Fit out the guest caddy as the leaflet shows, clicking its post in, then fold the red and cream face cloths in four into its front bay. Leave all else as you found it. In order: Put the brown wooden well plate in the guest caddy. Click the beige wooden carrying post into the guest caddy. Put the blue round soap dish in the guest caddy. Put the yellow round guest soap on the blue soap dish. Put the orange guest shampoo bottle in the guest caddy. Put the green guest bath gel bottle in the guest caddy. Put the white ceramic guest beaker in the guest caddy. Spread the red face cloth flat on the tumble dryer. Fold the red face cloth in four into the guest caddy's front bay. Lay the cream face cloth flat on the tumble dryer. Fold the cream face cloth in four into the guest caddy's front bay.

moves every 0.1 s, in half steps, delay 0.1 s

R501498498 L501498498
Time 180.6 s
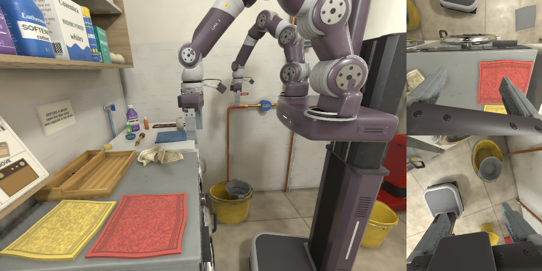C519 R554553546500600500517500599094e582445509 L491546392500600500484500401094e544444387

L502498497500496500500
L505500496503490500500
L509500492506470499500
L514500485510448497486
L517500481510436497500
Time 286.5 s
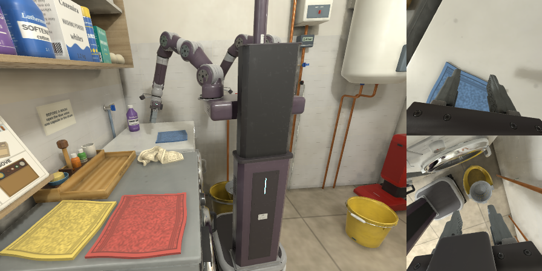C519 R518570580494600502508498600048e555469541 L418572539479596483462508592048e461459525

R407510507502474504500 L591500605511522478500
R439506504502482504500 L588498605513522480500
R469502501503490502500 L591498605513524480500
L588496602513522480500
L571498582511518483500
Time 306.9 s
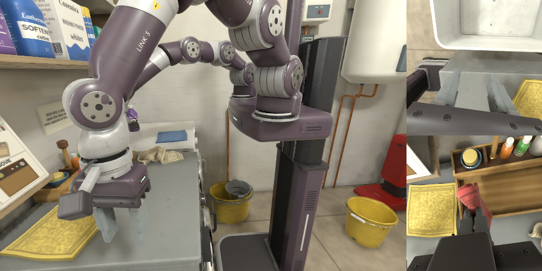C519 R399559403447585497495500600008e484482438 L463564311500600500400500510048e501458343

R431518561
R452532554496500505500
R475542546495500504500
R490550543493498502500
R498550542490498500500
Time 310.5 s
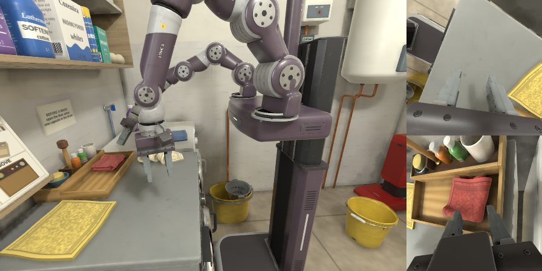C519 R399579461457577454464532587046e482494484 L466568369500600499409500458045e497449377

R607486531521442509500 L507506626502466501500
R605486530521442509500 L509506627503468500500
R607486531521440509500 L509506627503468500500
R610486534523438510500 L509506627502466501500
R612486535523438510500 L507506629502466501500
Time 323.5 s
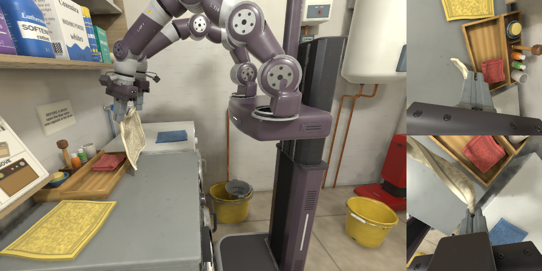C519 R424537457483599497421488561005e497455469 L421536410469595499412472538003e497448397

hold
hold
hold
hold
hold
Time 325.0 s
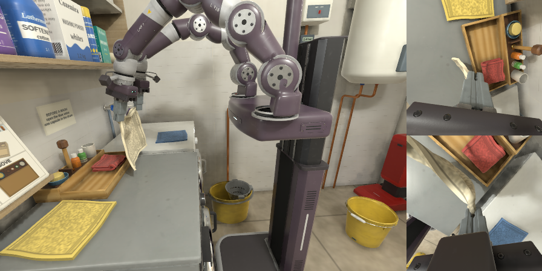C519 R424537457483599497421488561005e497455469 L421536410469595499412472538003e497448397

hold
hold
hold
hold
hold
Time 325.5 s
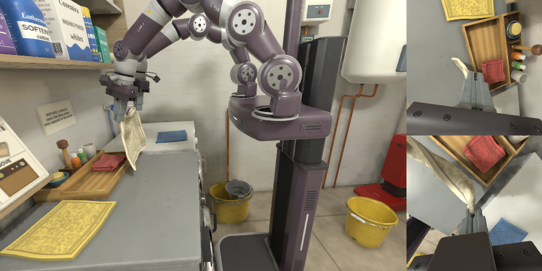C519 R424537457483599497421488561005e497455469 L421536410469595499412472538003e497448397

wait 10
R500510500501500498490 L500510500
R498524499 L498522499
R498540499500500493500e471516495 L503540500e492512501
R506550499500502490500 L513548500501500498500
R526550502503502487500 L537550501501500496500
R546544502503500487500e491506496 L560542500500500493500e502504501
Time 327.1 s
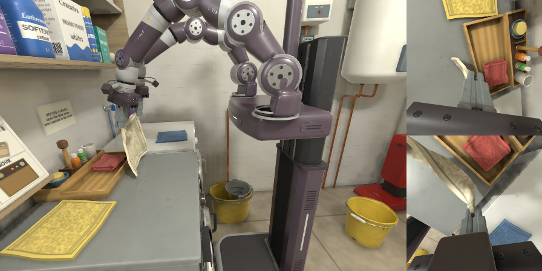C519 R424547457489599498421493561004e492460468 L422545410470596499411473538003e494451398

R557538501503500487500 L573534503499502492500
R562540502501500488500 L578538504500502490500
R559546502502500491500 L570546503501500488500
R556554502500500493500 L564556501500500487500
R550558503 L557560501500500487500
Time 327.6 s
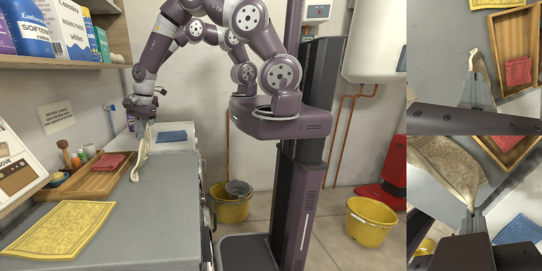C519 R437557458498600500420499560004e493459467 L438555411477597499410479538003e497450399

R550562503 L557562501501500486500
R552564502 L557562501501500486500
R553560500 L556560502500500487500
R552558502 L554560501500500490500
R553556503 L554558501502500491500
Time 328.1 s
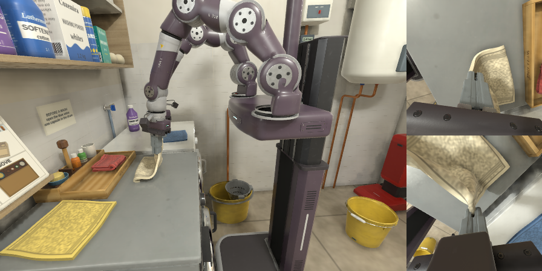C519 R449574459500600500420500560004e494463467 L452572412489599499408490538003e494456401

R552552502 L553552500502500491500
R550550500 L552548502500500493500
R550548503 L552546502500500493500
R550546503 L552546502
R549542502 L550544500501500496500
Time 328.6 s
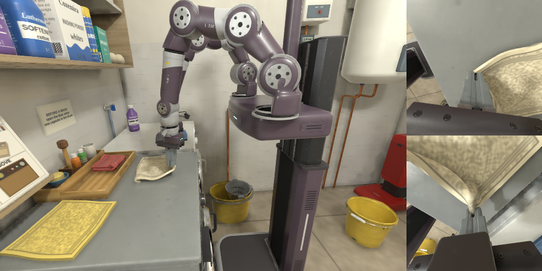C519 R464589459500600500420500560004e494470465 L466588412496600500407497538003e490466405

R547542501 L549542502499502494500
R540534500 L540532500
R527522501500500500514 L526522499500500497515
R514508501 L516510499
R507500500500500500526 L507500500501500498524
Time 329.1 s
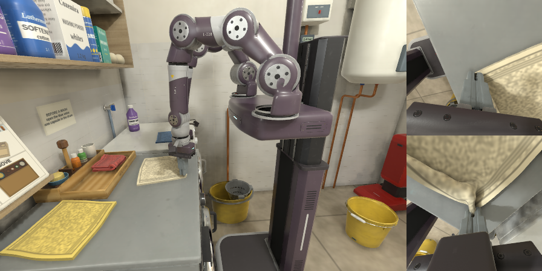C519 R472597460500600500420500560010e494474464 L475596413499600499408500538012e489471408

L503494500
R501494498 L501494498
R501482498 L501486498
R500466500500498500503 L500474500500498500500
R487444500500488500500 L494452501500494500500
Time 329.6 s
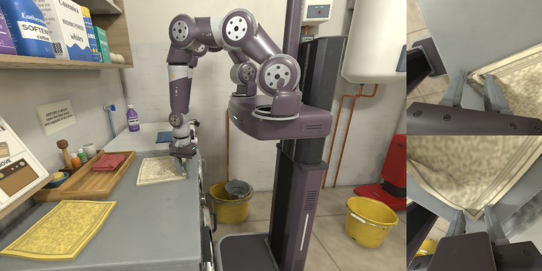C519 R473596460500600500420500560036e494473464 L476595413500600500408500538036e489470408

R472430501500472500509 L484436498500488500512
R447432500500454500500 L454434495500474500500
R429442501501440498500 L424442490500462500500
R416450501501434498500 L410450489500456500500
R419454501500438500500 L414456490500458500500
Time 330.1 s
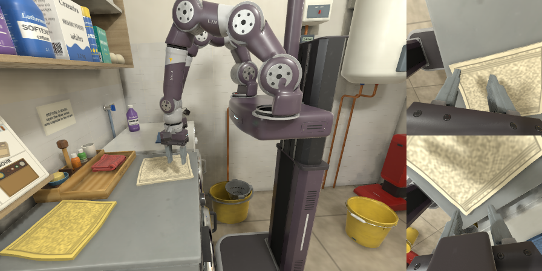C519 R463581460500600500406500534048e496464467 L467581412500600501402500521048e492460403

R439462501502452501500 L435464493497466500500
R462472501502466501500 L458472496499478502500
R483484502499482502500 L480484497499488502500
R496492499499494502500
R500498500 L500498500500500500500
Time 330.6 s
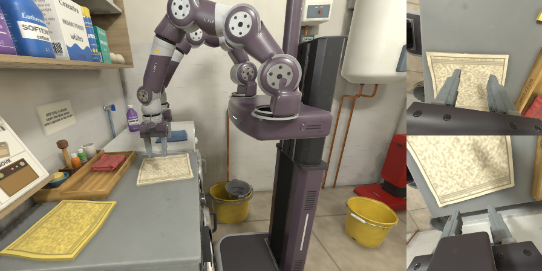C519 R449573460501600500400501495048e493463468 L451573410500600500400500495048e490459400

hold
hold
R504516498e498518499 L506516499500498500500e500516500
R504538498500498500500 L511538498500494500500
R502566497500494500500 L520564497500488500500
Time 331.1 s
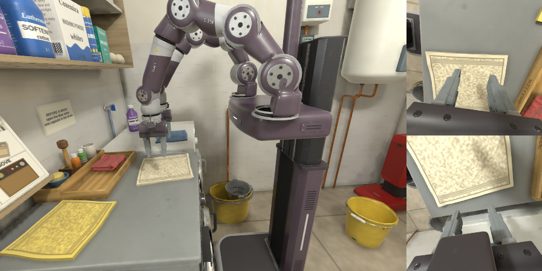C519 R449576460500600500400500495048e492466467 L452575410500600500400500494048e490462400

R498582496502494501500 L520578497500486500500
R502590497502494501500 L521586499500488500500
R504580498 L517576498500490503500
R504560498499496502500 L514558498500492503500
R504542498 L508542499
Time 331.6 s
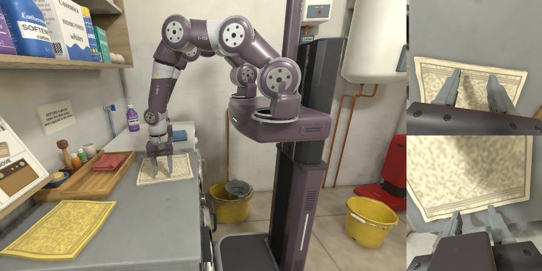C519 R448594460501600500400501491048e486479466 L455593409500600500401500485048e484474402

R503528500 L506528499
R503520500 L503520500
R503512500 L500510500
R502510501500500500490 L500508500500500500490
R502510501500500500490 L500508500500500500490
